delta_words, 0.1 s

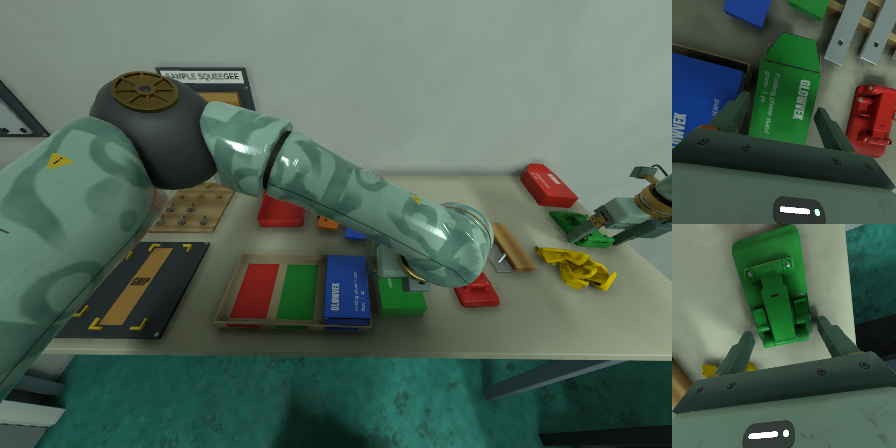R 609 397 348, 3 98 20, 100 -1 -9, 88. L 120 375 246, 0 90 43, 100 0 0, 90. Base. Camera 1237, 0 71 71, 100 0 0

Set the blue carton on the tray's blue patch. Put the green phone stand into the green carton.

R left 1 down 6 L right 1 down 5 tipaway 0 B500500500
